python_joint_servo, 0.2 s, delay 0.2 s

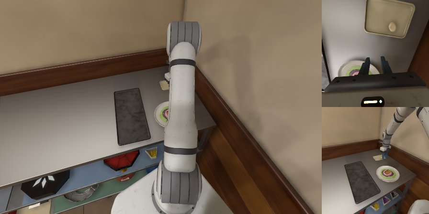R joints 37 47 87 0 46 -31, 546 -365 80, -1 0 -100, -9 -100 0, 32. Torso joints 541. Base. Camera -12 107 748, 54 -36 -76, -56 -83 0
arm.servo_j([0.642, 0.825, 1.519, -0.006, 0.811, -0.545])
arm.gripper.move(0.032)
torso.move(0.541)
base.move(0.000, 0.000, 0.000)

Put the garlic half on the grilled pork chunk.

arm.servo_j([0.656, 1.072, 1.050, 0.005, 1.029, -0.672])
